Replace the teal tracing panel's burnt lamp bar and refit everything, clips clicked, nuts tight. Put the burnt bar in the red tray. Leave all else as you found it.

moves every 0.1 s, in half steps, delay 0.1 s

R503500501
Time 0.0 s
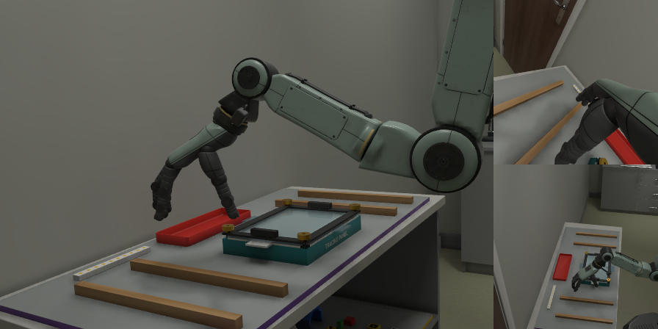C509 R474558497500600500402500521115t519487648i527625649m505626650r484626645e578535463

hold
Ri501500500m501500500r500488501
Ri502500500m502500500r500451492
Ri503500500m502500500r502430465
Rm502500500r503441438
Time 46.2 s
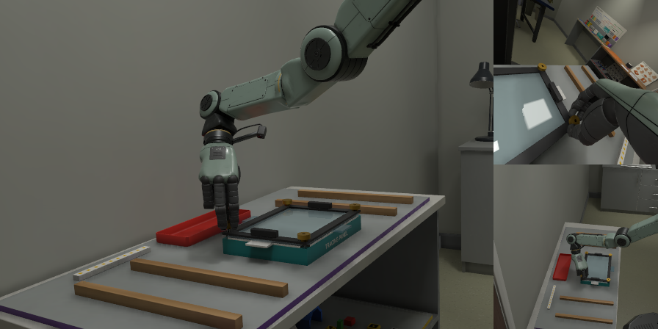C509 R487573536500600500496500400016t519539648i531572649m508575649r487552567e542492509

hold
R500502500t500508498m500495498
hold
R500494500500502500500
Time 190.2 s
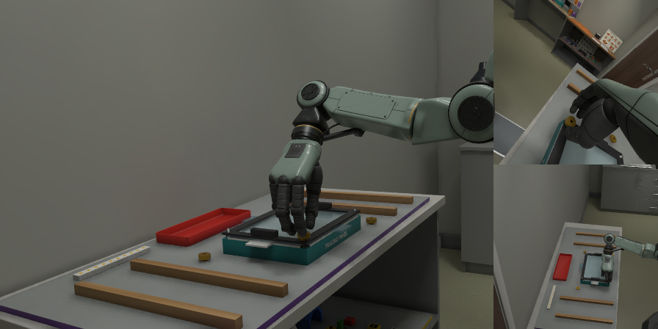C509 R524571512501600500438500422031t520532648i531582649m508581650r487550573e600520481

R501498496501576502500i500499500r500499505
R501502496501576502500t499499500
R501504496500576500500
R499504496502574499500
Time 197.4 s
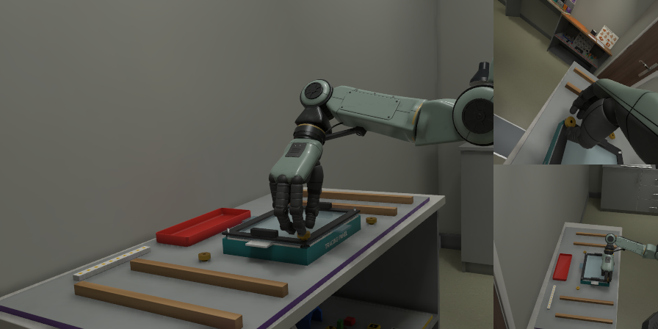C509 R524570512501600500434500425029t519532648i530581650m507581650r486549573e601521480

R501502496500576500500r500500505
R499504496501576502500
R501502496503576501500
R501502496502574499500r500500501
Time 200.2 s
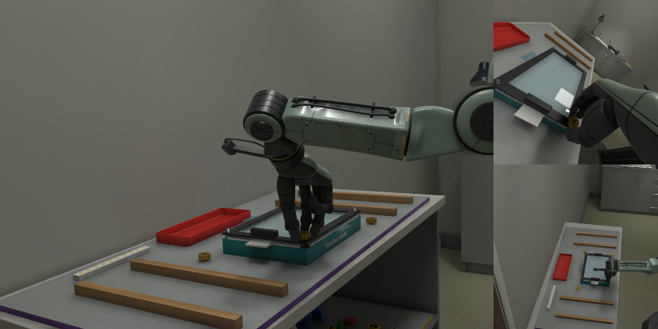C509 R523574511500600500560500580031t519531649i530581650m508581650r487548580e591521459

R499502498500498500500t501501500i500501500
R499502498500496500500t501504500i500497500m500496500
R499502498500496500500t500505500i500493500
R499502498500494500500t500505500i500491500m500495500
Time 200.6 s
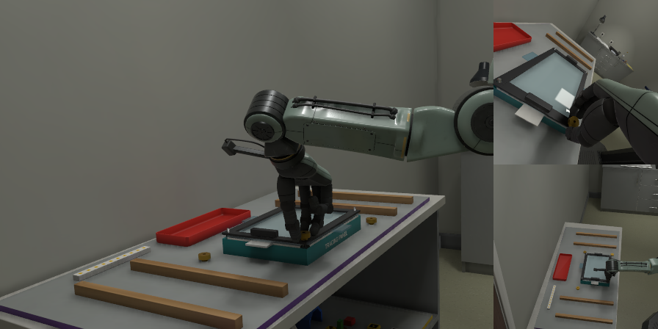C509 R523574512500600500559500581027t520534649i530580650m508579650r487548580e591522459

R499502498500490500500t500504500i500496500m500495500
R501502497500480500500t500499500i500497500m500495500
R501502497500456500500t500504499i500499500m500499500
R501502497500434500500t501511497i500496499m500497498r500500497
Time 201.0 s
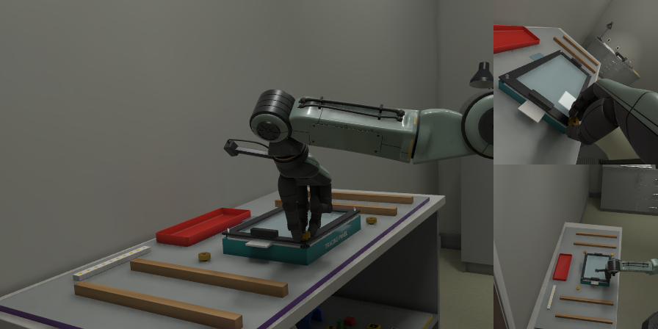C509 R523574512500600500548500588019t520536649i530573650m508575650r487548580e593523458

R501502497500424500500t501518495i499494498m500495497r500500496
R501502497501422502500t500517495i499494498m500494497
R502502499501422502500t500518495i499493498m500493498r500500497
R502502499501424502500m500493497r500500497
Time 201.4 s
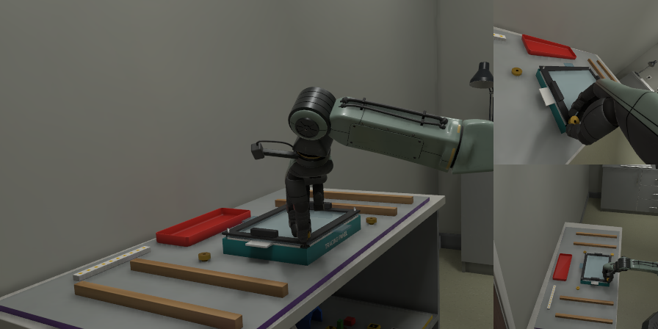C509 R523574511501600499492501600016t521539648i531572649m508575649r487548576e608530455

R503500501501430502500t499517495r500500497
R503500501501434502500r500501497
R503502501501436502500r500501497
R503502501501438502500
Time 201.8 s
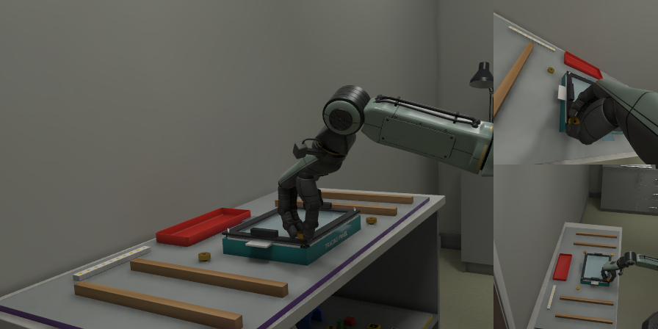C509 R524574511501600500443501582016t521538649i531572649m508574649r486549572e620533453

R503502501501438502500r500501497
R501502502499440503500
R501502504499440503500
R501500504500440500500r500502498
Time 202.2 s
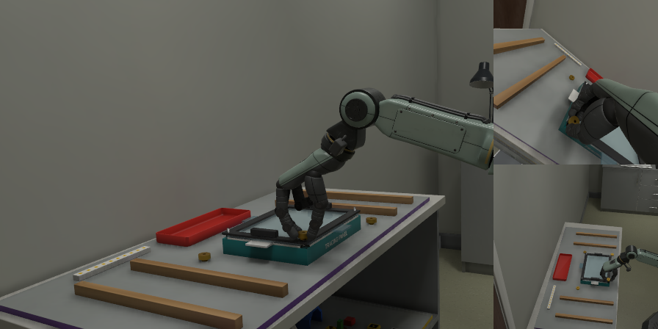C509 R524574511500600500412501547015t521538649i531572649m508574649r486550569e624533454

R501500504500438500500
R499502504498438501500
R499502504498436501500
R499500504500430500500
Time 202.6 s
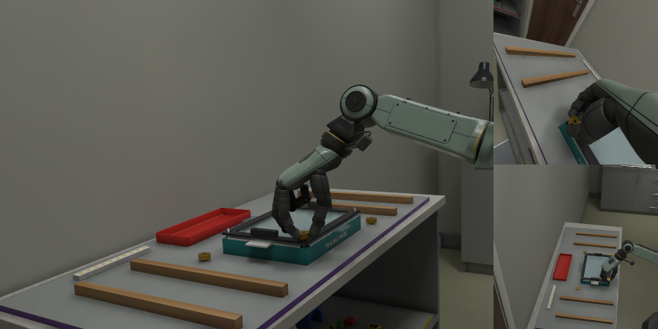C509 R524574511501600500400501502015t521539649i531572650m508575649r486552567e621532460

R499502504500426500500
R497502505498424501500
R497500505498422501500t497516495
R497502503500422500500
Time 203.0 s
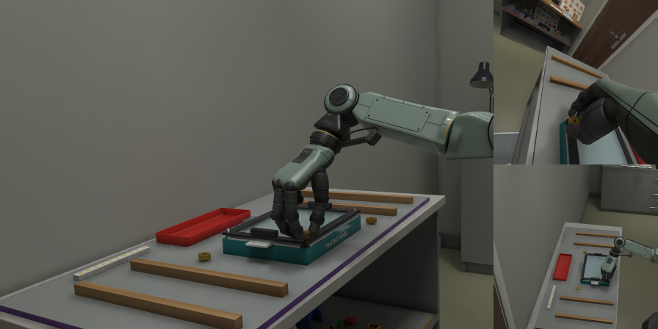C509 R525574511500600500415500448015t521539649i531572650m508575649r486552567e612528470

R497502503500422500500
R495500504497420499500
R495502504499422498500
R494502502500422500500
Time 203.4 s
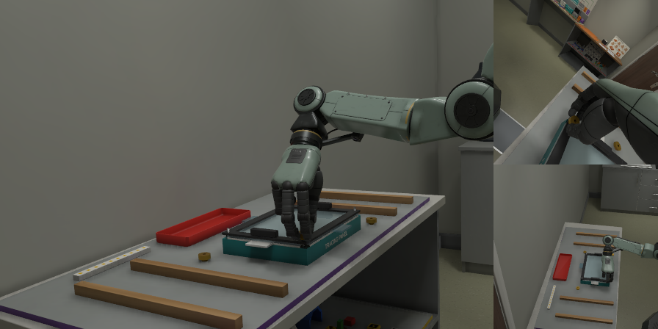C509 R525574512500600500459500409015t520539648i531572650m508576649r486552567e598519482

R496498499500442500500
R496496499499474498500
R496496499
R496494499
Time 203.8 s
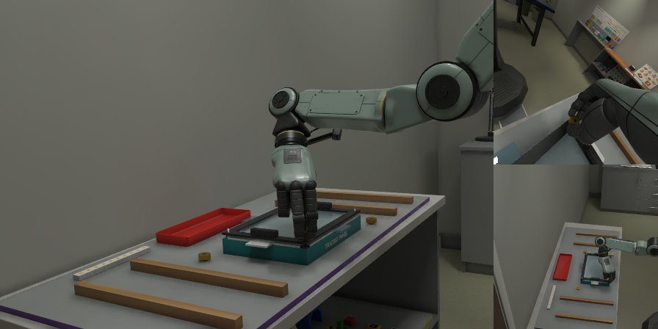C509 R525574512500600500492500400015t519540648i531572650m508576650r486552567e588511487

R496494499
hold
hold
R497490497500502500500t501515495m499490496
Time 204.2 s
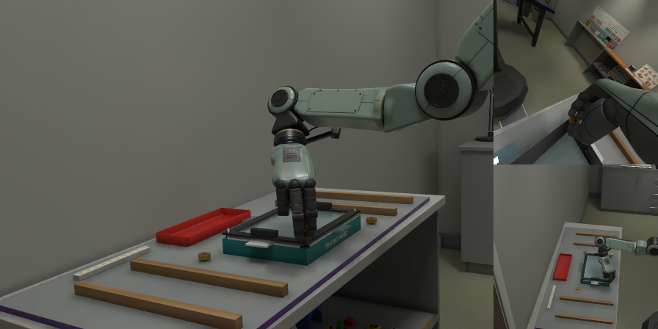C509 R524573512500600500492500400015t518540648i531572650m509576650r486552567e588510487

R496482493500508500500
R494486481500524500500
R492498467500538500500t502509497i499496498m500492497
R489504457500548500500t502510497
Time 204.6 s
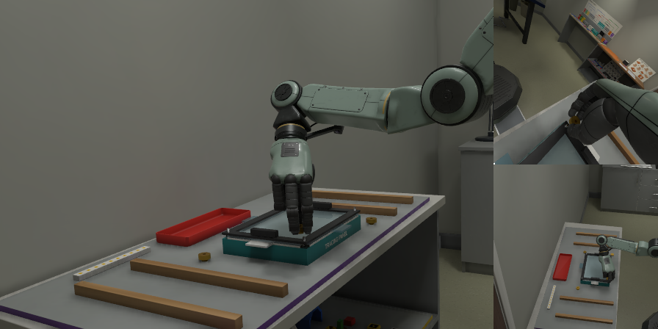C509 R523570509500600500479500402015t518540648i531571649m508576650r486552567e590512486

R488504456500554500500t502513497i499495499m500491497
R487504454500556500500t502515496i499494499
R488506456500558500500t502516495i499494498
R491516465501556502500m499490496
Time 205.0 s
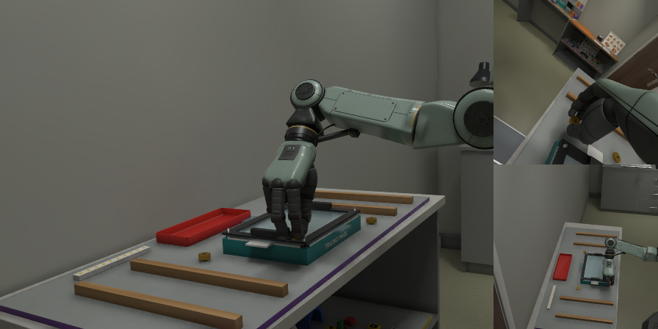C509 R520571500501600500442500419015t519539648i531571650m508576650r486552567e600522476

R493528479501556502500
R496538489500556500500
R501544496500554500500
R501546497501550502500
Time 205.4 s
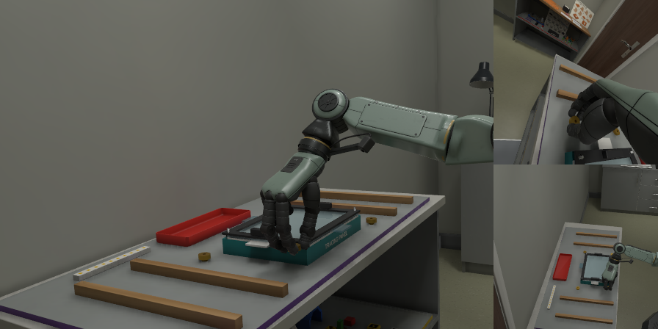C509 R519577496501600499413501451015t519540648i531571649m508576650r486552567e610529466

R501544497501542502500
R501536497503524501500
R499528498
R498518501t501512497i498495499m500491497
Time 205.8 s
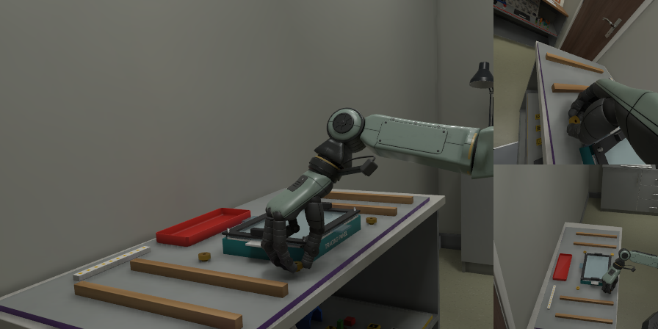C509 R519585496500600499403500474014t519540648i531571649m508576650r486552567e618532460

Rt501509498i499496499m500492497
R501502497
Rt501510497m500493497
Rt500508498i499497499m500495498
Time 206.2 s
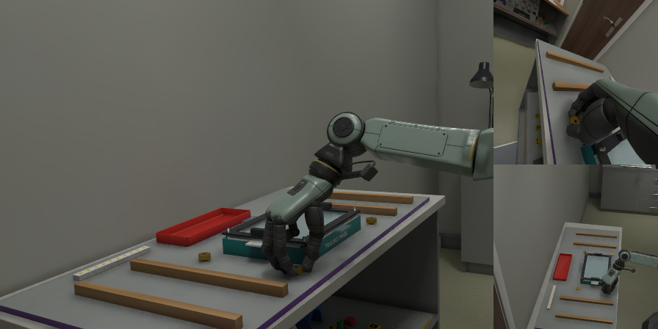C509 R519586496500600500403500474015t520539649i531571649m508575650r486552567e618532460

Rt500503500i500499500m500498500
Rt500499500i500501500m500501500
hold
Ri500501500m500501500
Rt500499500i500501500m500501500
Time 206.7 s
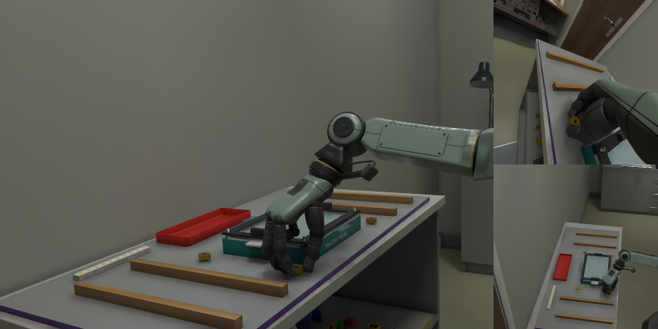C509 R519586496500600500404500474018t519537649i531572649m508577650r486552567e618532459

Rt500497500i500504500m500503500
Rt500492500i500509500m500507500r500498504
Rr500497507
Rt500496500m500503500r500497509
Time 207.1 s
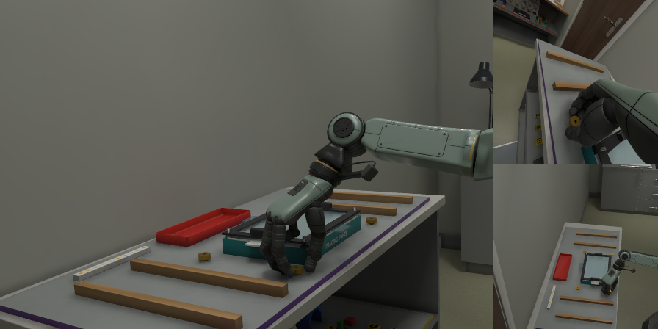C509 R519586496500600500404500474029t519532649i531579650m508582650r487551569e618532459

Rr500499507
Rm501499500r500500505
R499498498500502500500r500500503
R499480498500506500500
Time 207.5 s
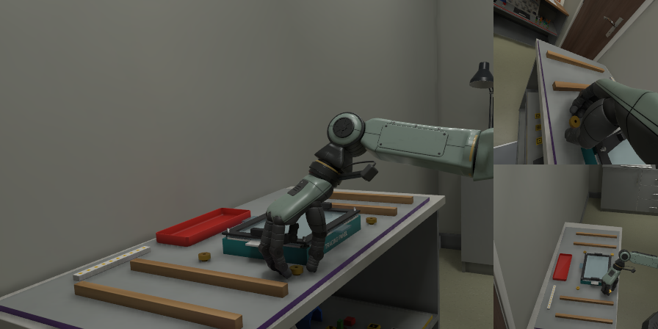C509 R519586496500600500403500474034t519530649i531582650m508583650r487549578e618532459

R499462498500514500500
R499456498500534500500r500500501
R499460498500552500500
R499460496500558500500
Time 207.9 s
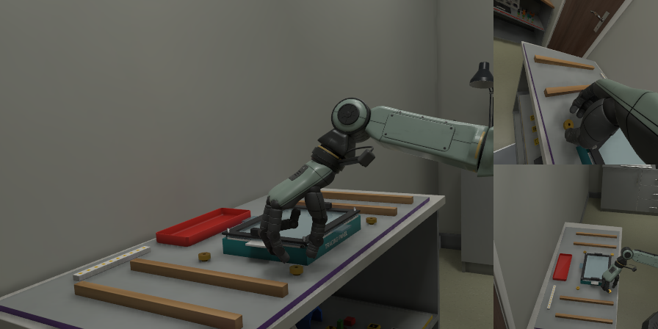C509 R519578496500600500400500493034t519530649i531582650m509583650r487549580e620532457

R499462498502560499500
R498464501501562497500
R495468504500562500500
R490480514500560500500
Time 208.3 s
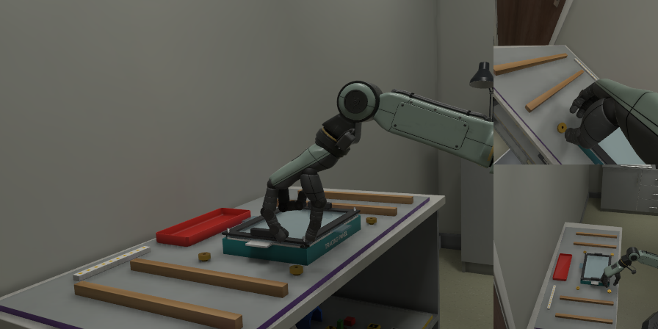C509 R519570497500600499408500539034t519530649i531582650m509583650r487549580e624534453

R484492524502560499500
R480500531501562497500
R479502534499562498500
R479502534502560499500
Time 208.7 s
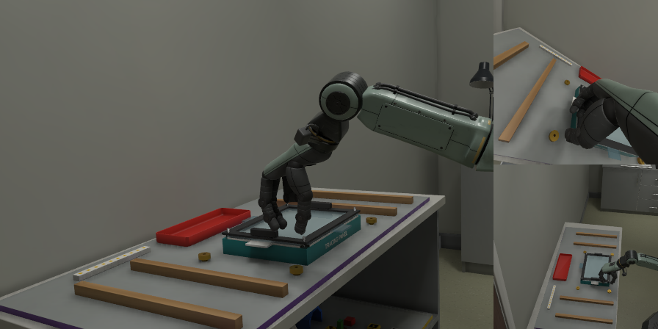C509 R516567503500600499436501576034t519530649i531582650m509583650r487549580e618532453

R481502533502560499500
R481502533502562499500
R480502536501562497500
R480502536499560498500
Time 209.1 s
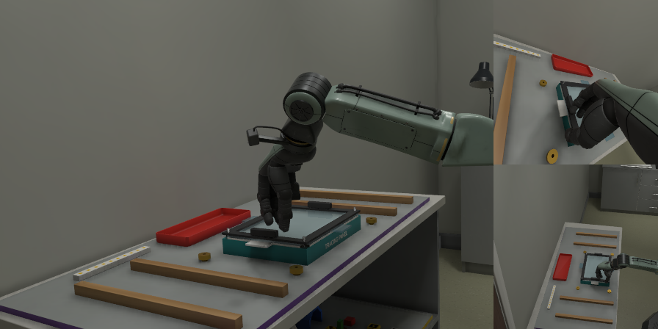C509 R512567511499600500477500597034t519530649i531582650m509583650r487549580e605529455

R479502534500560500500
R481502533501562497500
R481500533501560497500
R484500528506552498500
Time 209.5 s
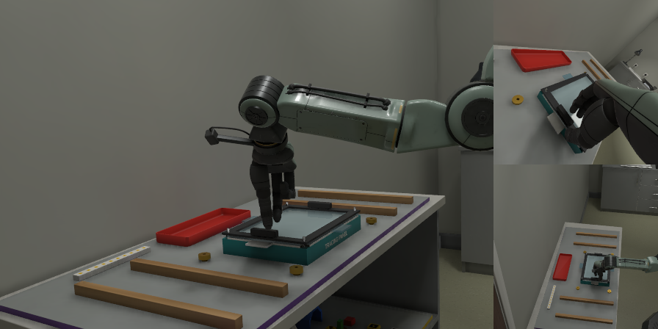C509 R508568519500600500524500597034t519530649i531582650m509583650r487549580e588520460

R486504521507544496500
R488504516511534494500
R494502506518522490500
R496504495519510488500
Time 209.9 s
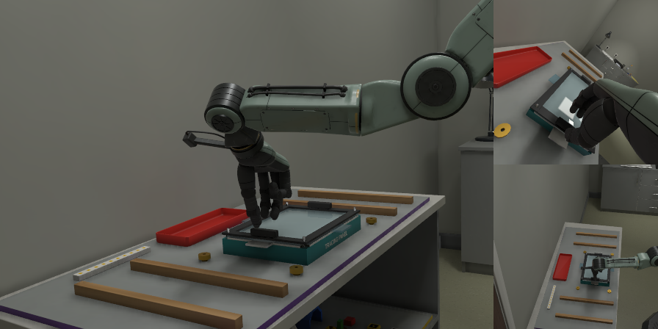C509 R505568524504600506552493585033t519530649i531582650m509583650r487549580e573508465

hold
hold
hold
hold
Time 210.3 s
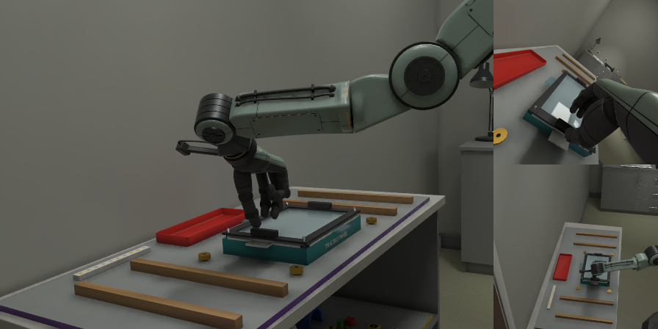C509 R505568524509599513554485583033t519530649i531582650m509583650r487549580e569504464

hold
R499510498t500502500m500499500
R499518498t500504500i500497500m500496500
R499522498t500505499i499499500m500497499r500500499
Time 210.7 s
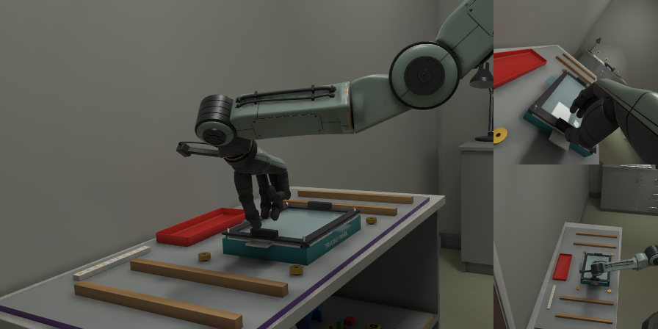C509 R505570524509599513554485583032t519531649i531582650m509582650r487549580e569504464

R499522498t500501500m500499500r500499500
R499524498t500501500m500499500r500499500
R499522498t501506499i500497500m499496500r500500499
R499514498t500500501i501500500m500499500r500501500
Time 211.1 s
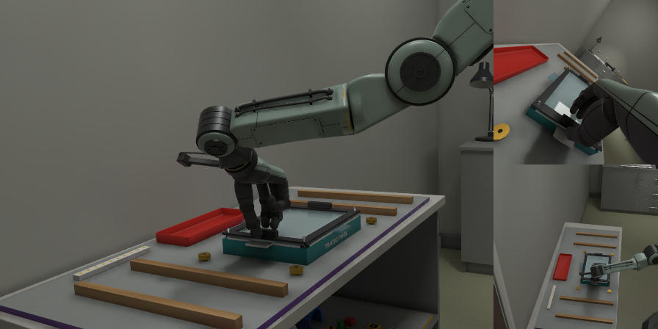C509 R505574524509599513554485583027t519534649i530581650m509579650r487548580e567502465

Rt500498500i500499500
Rm500502500r500500501
Ri500499500
Rt500502500m500498500
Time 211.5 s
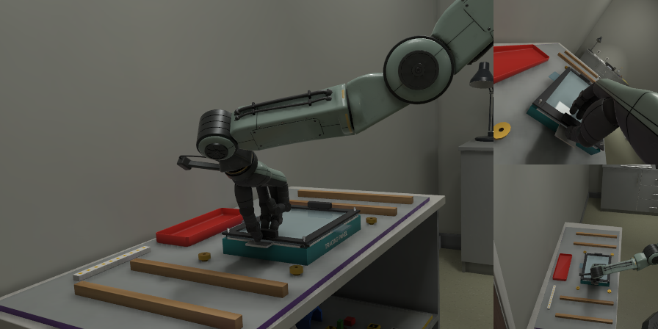C509 R505575524509599513554485583027t520533648i530579650m508579650r487548580e567501465

Rt500505500i500496500m500495500
Ri500493500
Rt500504500i500496500m500495500
Rt500504500i500496500m500495500
Ri500496500
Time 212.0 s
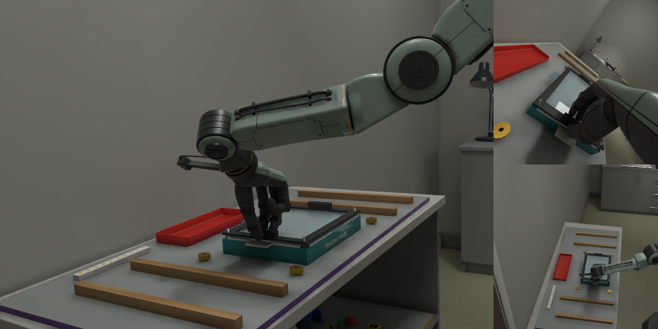C509 R505575524509599513554485583017t520538649i531574650m508574650r487548580e567502465

R501502497t500504499i500498500m500499499r500500499
Rt500505498i500499499m500499498r500500498
Rt500508498i499497499m500496499r500500497
Rt500508498i499496499m500495499
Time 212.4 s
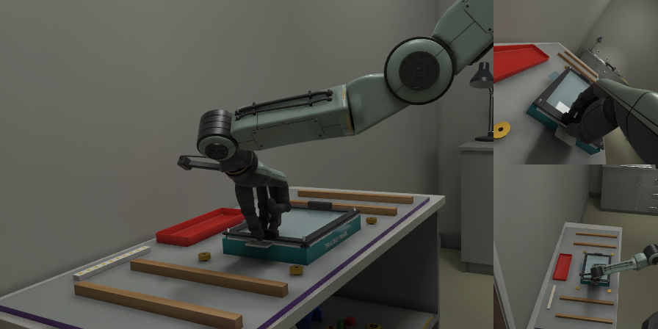C509 R505575524509599512554485583012t520540648i531571650m508572649r487548579e567502465

Rt501509498i499495499m499494499r500500498
hold
Rt501511497i500495498m499494497r500501498
Rt501512496i499495498m500494497
Rt501513496i499494498m500493497
R499502498t501514496r500500499
Rt501515496i499493498m500492497r500500498
Rt502515495
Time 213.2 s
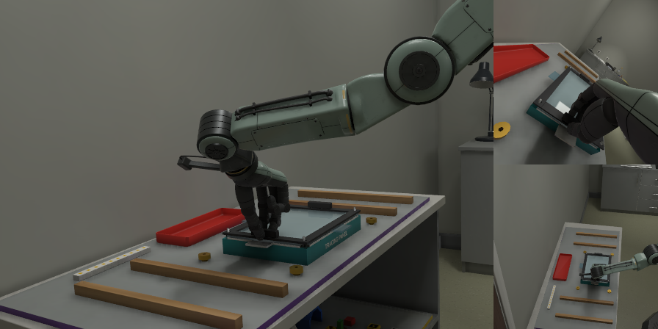C509 R505575524509599512554485583009t519542648i530570649m508570650r487549574e567502465

Rt502516494i499492497m499491496
R498502501502500499500t502517494r500500499
Rt502518494i499491497m499490496r500501498
R499502498t502519493
Rt502520493i498491497m499490495r500501498
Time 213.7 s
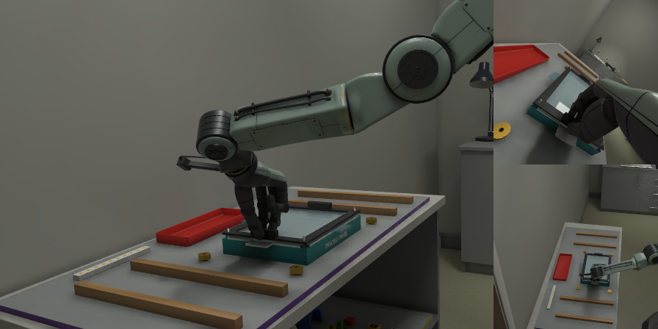C509 R505576524509599513554484583009t520542648i531570649m508570650r487550572e566501465

Rt502521493i498490497m499489495
hold
Rt503523492i498489496r500500499
Rt503524491m499488494r500501498
Rt502522492i498490496m499489495
Rt502519493i499491496m500490495r500501498
R501500497504500499500i499491497
R501498497
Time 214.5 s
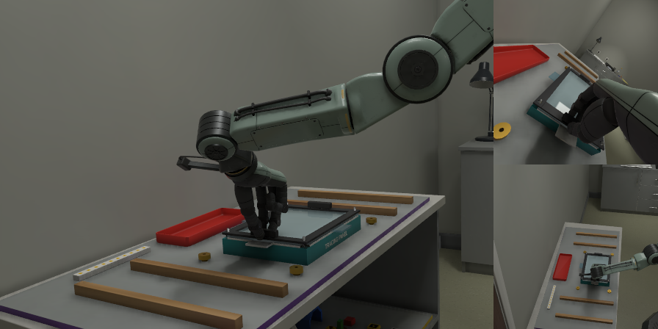C509 R505575524509599513554484583009t519542648i530570649m508570650r486552568e566501465

R499496496505500496500t502521493i498490497m499489495
R499494498505500496500
R499492498
R499488498504500499500t502518494i498491496m499490495
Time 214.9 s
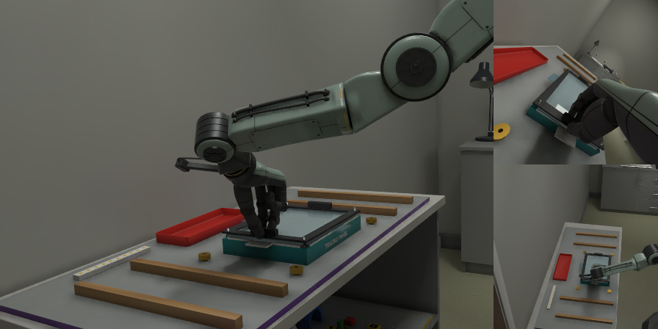C509 R505575524511598516553481582009t520542648i531570650m509570650r486552568e565500464

R499480498t501516495i499492497m499491496
R499474498t501514495i499493497m499492496
R501470497m499491496
R499476498
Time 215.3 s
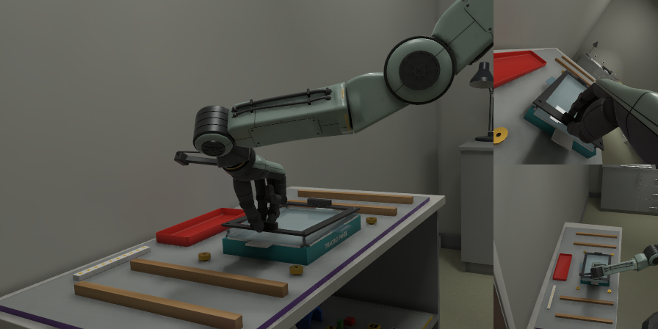C509 R505570524511598517553480582009t520542648i531570650m509570650r486552568e567502464

R501490497t502518494i498490496m499489494
Rt502523492i498487495m499487493
R499500498t503525491i498486495m498485493
Rt503526490m498485493
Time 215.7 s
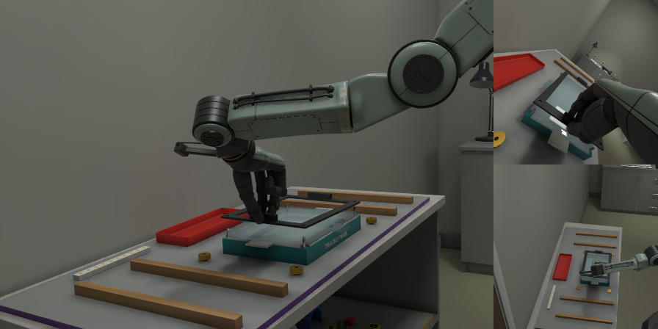C509 R505567524511598517553480582009t520542648i531570650m509570650r486552568e568503463

R504500505503500495500t503525491
R513498515505500490500t502523491i497487495m500486493
R527498538506500492500t502521492i497488495m500487493
R546500565t502519493i498489496m499488494
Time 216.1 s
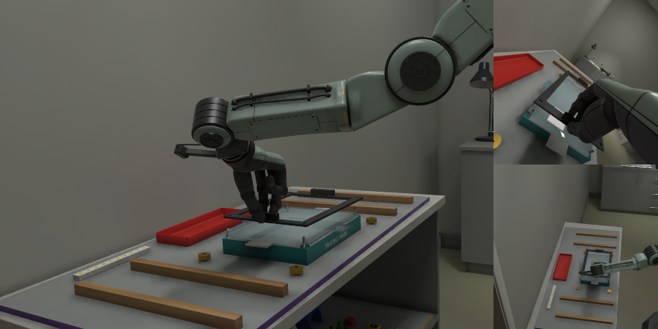C509 R506567526514597519553477582008t520543648i531570650m508570650r486552567e567502464

R560502584t502518494i499490496m499489494
R563502587t502517494
R562500585
R561500586i498490497
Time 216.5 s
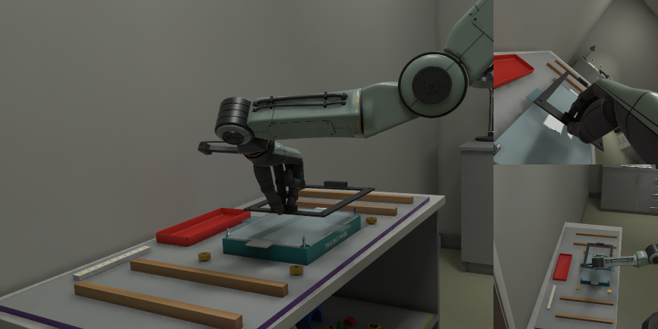C509 R518567543515597519552476582009t520542648i531570650m509570650r486552567e575508471

R561500586t502519493i498489496m498488494
R561502586t502521493i498488496m498487494
R561500586
R562500585
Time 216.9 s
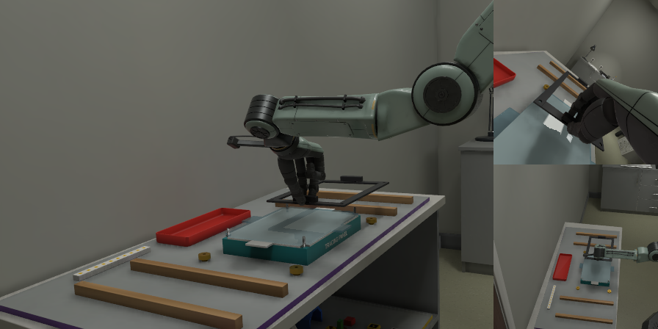C509 R531567562515597519552476582009t520543648i531571650m508570650r486552567e583511478

R562500583t502520493
R560500584t502519494i498489496m500488494
R556510579t501517494i498490496m500489494
R548526567
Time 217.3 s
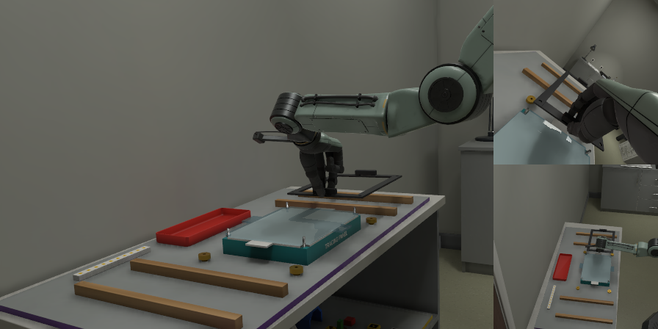C509 R545567582515597519552476582009t520542648i531570650m508570650r486552567e589511487

R533542544t501516495i498491497m499490495
R514552517
R502552499i498490497m499489495
R498536494
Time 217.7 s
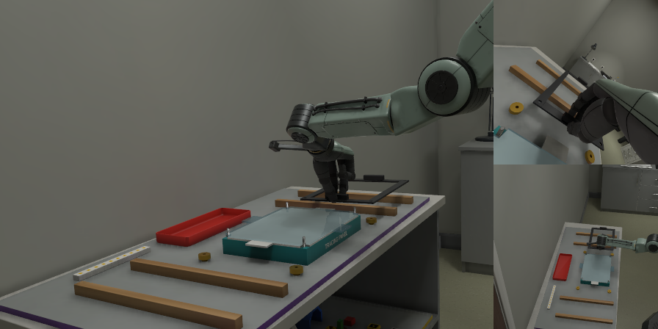C509 R552576592516597519552476582009t520542648i531571650m508570650r486552567e591509493

R498518494
Rt501515496i499491497m499490495
Rt501513496i499492497
Rt501512496i499493497m499491495
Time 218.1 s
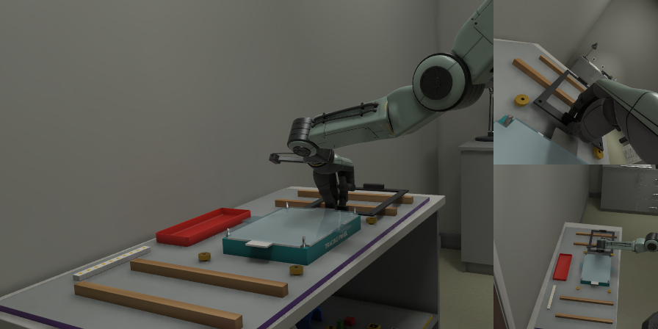C509 R552581592515597520552475582009t520542648i530570650m509570650r486552567e589507494

Rt501510497i499494498m499493496
Rt501509497
Rt501513496i499492497m499491495
R503498497t501516495i498490497m499489495
Rt502518494i498490496m499488494
